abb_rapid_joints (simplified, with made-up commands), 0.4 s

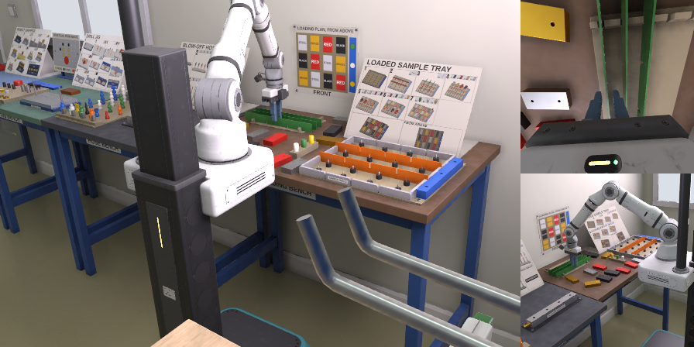R joints -22 50 88 0 42 -66, 624 223 42, 0 -1 -100, 100 -3 0, 20. Torso joints 555. Base. Camera -989 -978 673, 71 58 -40, 61 -79 -6
MoveAbsJ [-21.7,49.7,88.2,-0.5,42.1,-66.2], v10, fine, tool0;
g_MoveTo 19.6;
Set_torso [554.9];
Set_base [0.0,0.0,0.0];

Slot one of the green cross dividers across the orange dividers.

MoveAbsJ [-21.6,50.1,88.3,-0.4,41.4,-66.4], v20, fine, tool0;
Set_base [-0.2,0.0,0.0];
